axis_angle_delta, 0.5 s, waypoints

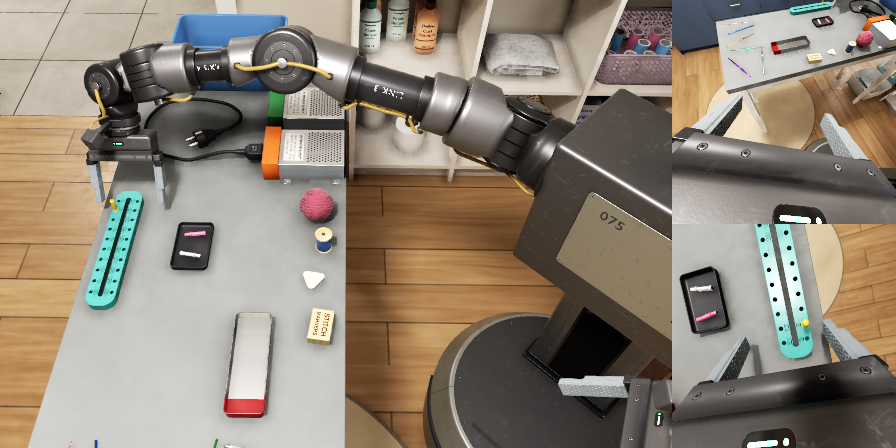R 527 -741 821, 33 33 -89, 70 -71 0, 102. L 412 47 988, 36 -73 -58, -93 -31 -18, 110. Camera 762 38 1675, -43 -44 -79, -72 70 0

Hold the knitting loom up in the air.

right position: 0.0 0.0 -2.3; rotation: -0.59 -0.80 -0.06 0.4
left position: 0.0 0.0 0.0
